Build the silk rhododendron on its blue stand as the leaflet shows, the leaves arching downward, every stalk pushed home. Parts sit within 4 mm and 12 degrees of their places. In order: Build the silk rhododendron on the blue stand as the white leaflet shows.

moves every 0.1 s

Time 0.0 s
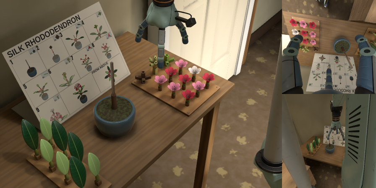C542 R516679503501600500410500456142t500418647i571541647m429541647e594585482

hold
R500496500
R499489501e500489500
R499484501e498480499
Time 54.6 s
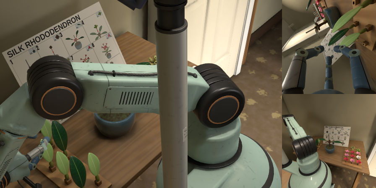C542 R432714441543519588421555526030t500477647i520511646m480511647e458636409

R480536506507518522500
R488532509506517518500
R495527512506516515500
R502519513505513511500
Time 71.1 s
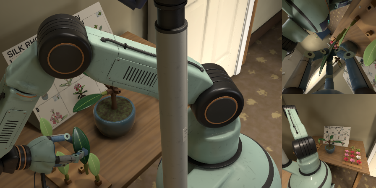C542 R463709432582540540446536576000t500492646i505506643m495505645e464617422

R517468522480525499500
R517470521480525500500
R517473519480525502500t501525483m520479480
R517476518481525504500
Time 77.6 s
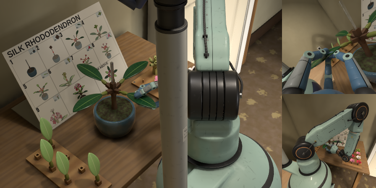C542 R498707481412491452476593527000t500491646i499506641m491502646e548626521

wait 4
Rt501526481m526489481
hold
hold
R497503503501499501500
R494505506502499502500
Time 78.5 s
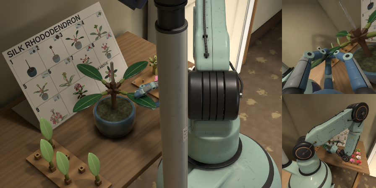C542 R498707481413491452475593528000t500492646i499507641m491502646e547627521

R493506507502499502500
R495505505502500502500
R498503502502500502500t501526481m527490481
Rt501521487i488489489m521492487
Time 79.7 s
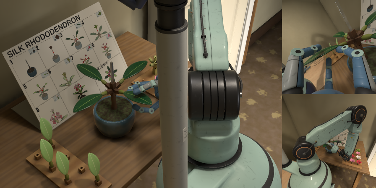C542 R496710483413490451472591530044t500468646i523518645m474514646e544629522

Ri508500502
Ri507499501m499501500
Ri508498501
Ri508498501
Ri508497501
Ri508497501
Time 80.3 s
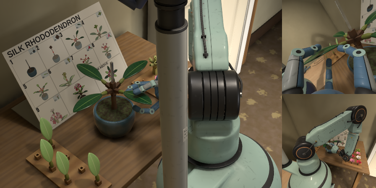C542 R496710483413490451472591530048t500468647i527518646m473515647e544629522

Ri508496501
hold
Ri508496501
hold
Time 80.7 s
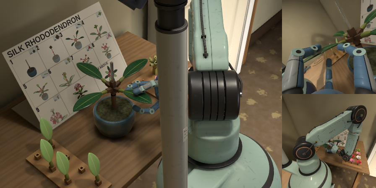C542 R496710483413490451472591530048t500468647i529516646m473515647e544629522

R500500500t500498500i508500501m498501500
R501504500
R503508500t500495500i510502501m496503500
R505507501i509503500m496503500
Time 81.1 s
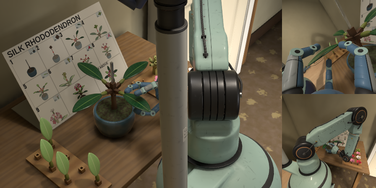C542 R497712483413490451472591530058t500464647i537517647m470517647e545631523

R508505503t500497500i499503500
R515503508i495502499m498501500
R522501513t500499500i494501499
R526501515
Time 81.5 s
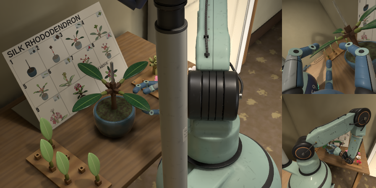C542 R504713487413490451472591530060t500462647i534519646m467519647e551632523

R526503516501499499500t500505500i496498500m504498500
R523508522508496495500t500512500i490494500m510494500
R519512530515492490500t500512500i490494500m510494500
R515513536520490486500t500506500i490495500m505497500
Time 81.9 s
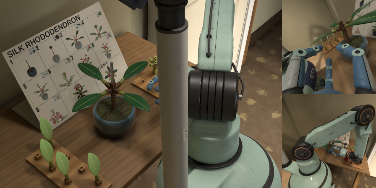C542 R513716496416502446477589539042t500472647i526515647m475515647e557629521

R512513541523489484500t500504500i496498500m505497500
R509510544525489483500t500502499m502499499
R507506546525490484500t500508498i493496497m509495497
R506503548525490484500t500503499i497498499m503498499
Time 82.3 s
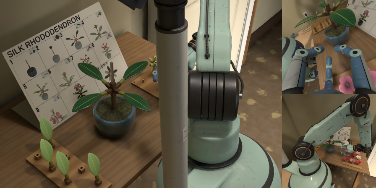C542 R518722515431541441488574566031t500477646i521512646m480512646e550617516

R505502548524490484500t500505498i493496497m507496497
R505502548524489483500t500496501i502501502m497502502
R506503546524488483500
R507504546523487483500
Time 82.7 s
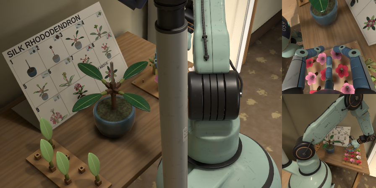C542 R522724538458578454489545588030t500477646i519511647m480511646e543609511

R508505546523487483500
R507504547522487483500
R506502548522487484500
R504502550522488485500
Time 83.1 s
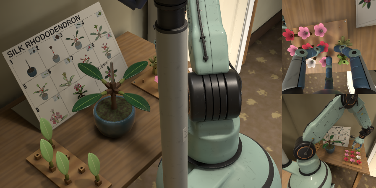C542 R525726557483595474480522595031t500476646i520512647m480512647e536607509

R502504548521489487500
R499511539517491491500
R498517528512494494500
R499517515507497496500
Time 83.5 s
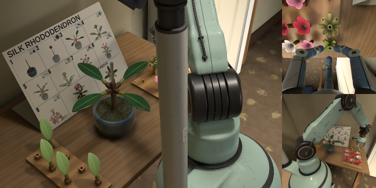C542 R525731576499600498468501595031t500476646i520512647m480512647e531611511

R500512505
R501507500
hold
R500501499
hold
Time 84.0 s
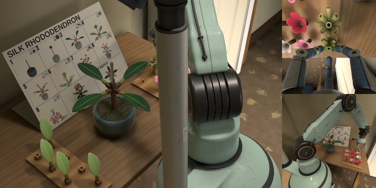C542 R526734577500600500468500595031t500476646i520512647m480512647e530613512

R500500499500499500500
R500500500
hold
hold
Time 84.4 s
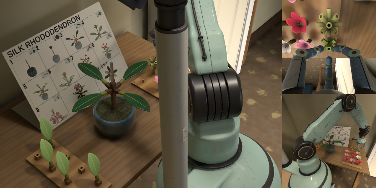C542 R525734577500600500467500594031t500476646i520512647m480512647e530613512

R500508499t500501500
R500514499499500500500t500505500i495497500m505497500
R500515500
R500513500t500505500
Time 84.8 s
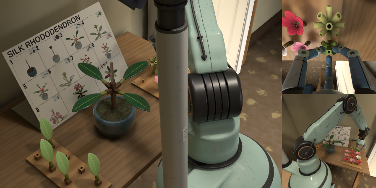C542 R526739577500600499467501594023t500480646i516510647m483510647e530615514

Rt500503499i496497498m504497498
R500502500t500508497i490494495m510494495
Rt500501500i500501500m501500500
Rt500498501i502501501m498501501
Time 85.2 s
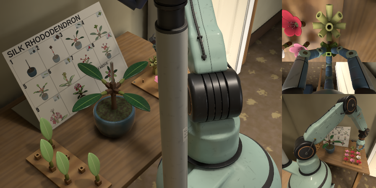C542 R526740577500600499467501594014t500484646i513508645m487507645e530617515

Rt500506497i491495495m508496496
Rt500516492i479488487m520489488
Rt500516492i480488487m519489487
Rt500514493i484489489m515491490
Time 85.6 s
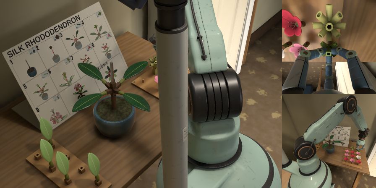C542 R526740577500600499467501594010t500485645i511507645m490506644e530617515

Rm514492491
hold
hold
R500493500
R500485500
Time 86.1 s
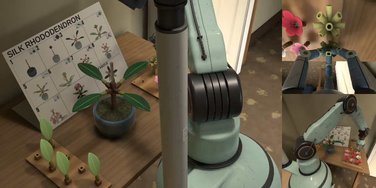C542 R526739577500600499467501594010t500485645i511507645m490506644e530616514

R499480499
R496477498i485488490
R488471495
R478465489
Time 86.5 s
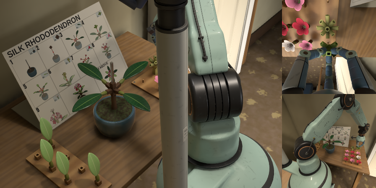C542 R522727575500600499467501594010t500485645i511507645m490506644e529609510

R468459481499500500500
R460456475t500515492i483487488m515492491
R458456469t500517491i481485486m517490489
R459458465498499500500t500519489i478484483m519489486
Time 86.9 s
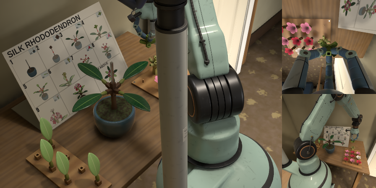C542 R505708563500600499467501594010t500485645i511507645m491505644e523597497

R460460461t500520488i477483482m520488485
R462461458
R466461455m520489486
R469462452498500501500
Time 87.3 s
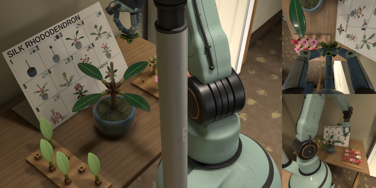C542 R491693547500600498466502594009t500485645i511507644m491505643e520585479

R473463449
R477465447
R481466444498500500500
R486468442
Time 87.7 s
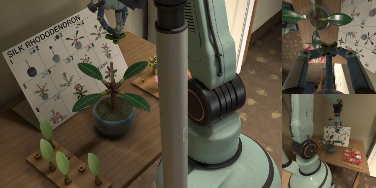C542 R480675521500600497466503594009t500485645i511507645m491505643e524576460

R491472442
R495480445t500520488i478482482m519489487
R499493455498500500500
R501505470
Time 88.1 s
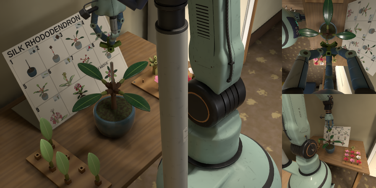C542 R479669499500600496466503594009t500485645i511506645m491505644e533572445

R500510485
R500510496t500518490i480483485m516491490
R500506499t500514493i485486489m511493494
R500502500
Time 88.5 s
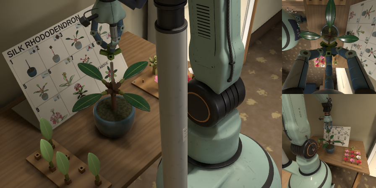C542 R479673497500600495466504594010t500485645i512506645m491505644e534572444

Rm511493493
Ri485485488
hold
hold
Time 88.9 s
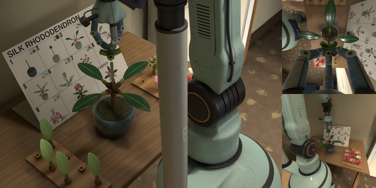C542 R479673497500600495466504594010t500484645i512506645m491505644e534572444

hold
R500503501500501500500
R501506501499502500500t501516491
R501507501
R501507500
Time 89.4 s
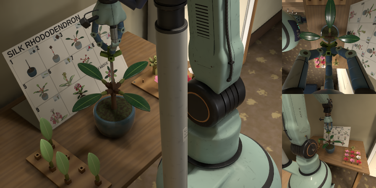C542 R479675497500600494467505594010t500484645i512506645m491505644e533572445

R501507500
R500506500
R500504500t501516491m510493493
hold
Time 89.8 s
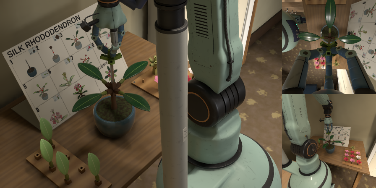C542 R479677497500600494467505594010t500485645i512506645m491505644e532572446

hold
hold
Rt501516491m509494494
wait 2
R500504500500501501500
R500509500
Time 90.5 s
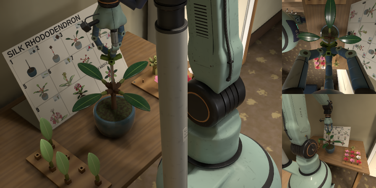C542 R479678497500600494468505595010t500485645i512506645m491505644e532572446

R500514500
R500518500
R500523500501501500500
R500526500
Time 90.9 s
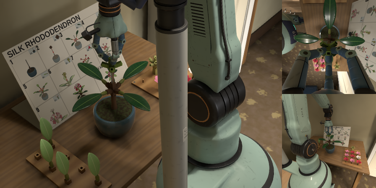C542 R479684497499600494468505595010t500485645i512506645m491505644e529573449

R500524499
R499518500t501517490i483485487m510493494
R500514500t501519489i481484485m511492493
R500510500t501519489
